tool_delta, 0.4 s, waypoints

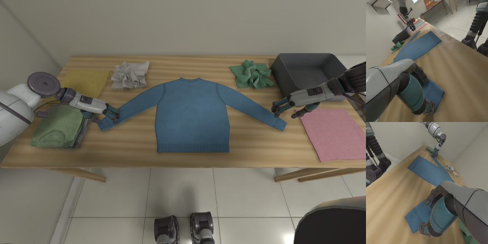R 473 528 348, 0 100 1, -99 0 16, 56, tips 21 19 153, 30 96 154, 6 96 154. L -374 577 344, 0 100 0, -99 0 -11, 56, tips 22 -19 153, 30 -96 154, 6 -96 154. Base. Head -6 60. Camera 1380, 0 86 50, 100 0 0

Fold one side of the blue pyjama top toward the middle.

R500500500t500499500i500499500m500500500 L500500506500500500499t500499501m500499501
